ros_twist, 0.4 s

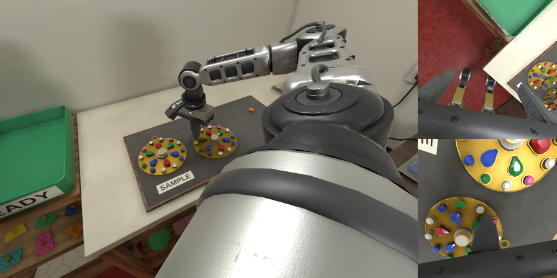R 342 -434 827, 0 0 -100, 100 -1 0, 0. L 462 -12 1090, 0 0 -100, 0 -100 0, 110. Base. Head -60 45. Camera 80 -70 1249, 35 -61 -71, -87 -50 0

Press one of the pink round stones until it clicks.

right_twist: {linear: {x: 0.004, y: -0.025, z: -0.061}, angular: {x: 0.00, y: 0.00, z: 0.00}}
right_gripper: {position: 0.000}
left_twist: {linear: {x: 0.000, y: 0.000, z: 0.000}, angular: {x: 0.00, y: 0.00, z: 0.00}}
left_gripper: {position: 0.110}
cmd_vel: {linear: {x: 0.000, y: 0.000}, angular: {z: 0.000}}
head: {pan: 0.00, tilt: 0.00}
